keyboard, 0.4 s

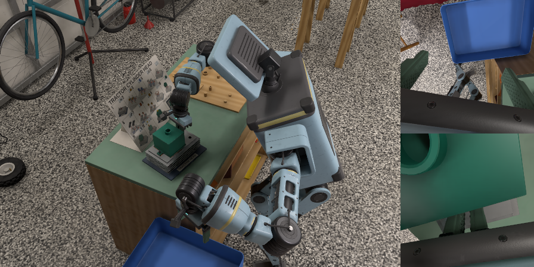R -142 1298 1309, -8 99 -9, -68 1 73, 9. L -62 1142 713, 0 100 0, -66 0 75, 110. Base. Camera 1399, -3 70 71, 100 4 0

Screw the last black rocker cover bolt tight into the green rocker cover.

R> d1 s1 k2 e22 l2 z10
